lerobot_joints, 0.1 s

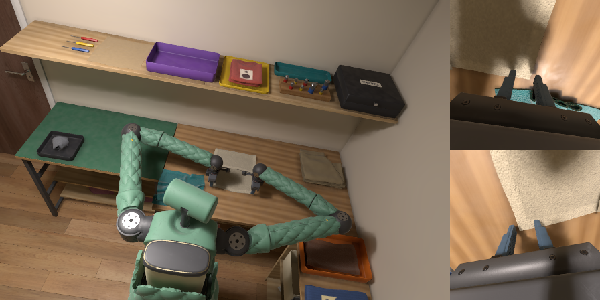R joints 114 75 -117 134 88 -81 -32, 552 -363 33, 6 0 -100, 100 -1 6, 35. L joints 99 21 -98 121 90 -82 7, 556 -99 34, 6 0 -100, -100 6 -6, 35. Torso joints 478. Base. Camera -565 -65 1547, 68 -4 -73, 9 -99 15
{"right_j1.pos": 114.4, "right_j2.pos": 75.2, "right_j3.pos": -117.1, "right_j4.pos": 134.1, "right_j5.pos": 88.4, "right_j6.pos": -81.4, "right_j7.pos": -31.7, "right_grip.pos": 32, "left_j1.pos": 98.6, "left_j2.pos": 20.5, "left_j3.pos": -98.5, "left_j4.pos": 121.3, "left_j5.pos": 90.2, "left_j6.pos": -81.5, "left_j7.pos": 7.3, "left_grip.pos": 32, "t1.pos": 478.2, "forward.pos": 0.0, "left.pos": 0.0, "turn_left.pos": 0.0}

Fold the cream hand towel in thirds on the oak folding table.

{"right_j1.pos": 115.0, "right_j2.pos": 74.9, "right_j3.pos": -119.6, "right_j4.pos": 134.0, "right_j5.pos": 87.2, "right_j6.pos": -79.8, "right_j7.pos": -31.5, "right_grip.pos": 32, "left_j1.pos": 97.8, "left_j2.pos": 20.4, "left_j3.pos": -99.2, "left_j4.pos": 121.4, "left_j5.pos": 89.0, "left_j6.pos": -81.1, "left_j7.pos": 7.5, "left_grip.pos": 32, "t1.pos": 475.9, "forward.pos": 0.1, "left.pos": 0.0, "turn_left.pos": 0.0}
